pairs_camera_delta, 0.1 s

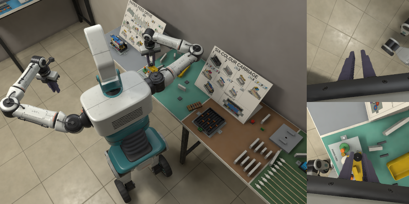R -14 -263 1706, 5 56 83, 96 -25 11, 23. L -618 -75 1569, 6 57 82, 97 15 -17, 19. Base. Camera 2150, -6 -57 -82

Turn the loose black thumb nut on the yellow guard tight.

R: position x=+1 y=+1 z=-1 rotation rx=+1.1 ry=+15.5 rz=+22.7 grip=-23 | L: position x=+0 y=+1 z=+0 rotation rx=+0.0 ry=+0.0 rz=-0.1 | base forward=+0 left=+0 turn_left=+0.0
